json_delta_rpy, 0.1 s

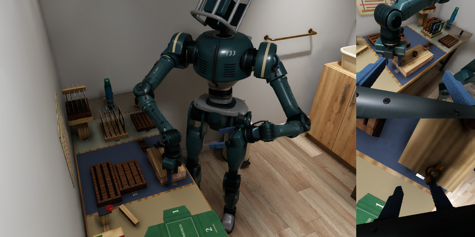R 518 -61 72, -1 0 -100, -100 2 1, 50. L 432 106 264, -4 -91 -42, -100 7 -6, 110. Base. Camera 1362 322 980, -77 -32 -55, -38 92 -1

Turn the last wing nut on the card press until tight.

{"right": {"position": {"x": 1.4, "y": -10.6, "z": 0.0}, "rotation": {"roll": -0.1, "pitch": -0.1, "yaw": -1.8}, "grip": 0.45}}
